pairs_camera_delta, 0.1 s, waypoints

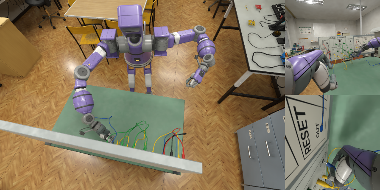R -185 307 854, 80 50 -32, 5 48 88, 0, tips 19 35 106, 19 55 108, 7 45 62, -10 43 55. L 300 -68 927, -59 58 56, 20 -57 80, 10, tips 18 -29 106, 18 -64 108, 7 -43 74, -10 -40 66. Base. Camera 1018, -4 -49 -87

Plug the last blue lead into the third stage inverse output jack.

R: position x=-1 y=+1 z=+0 grip=+1 thumb thumb_x=+1 thumb_y=+11 thumb_z=-6 index index_x=+2 index_y=-11 index_z=-7 middle middle_x=+0 middle_y=+0 middle_z=+0 ring ring_x=+0 ring_y=+1 ring_z=+0 | L: position x=+0 y=+0 z=+0 grip=+1 thumb thumb_x=+0 thumb_y=+0 thumb_z=+1 index index_x=+0 index_y=+0 index_z=+0 middle middle_x=+0 middle_y=+0 middle_z=+0 ring ring_x=+0 ring_y=+0 ring_z=+0 | base forward=+0 left=+0 turn_left=+0.0
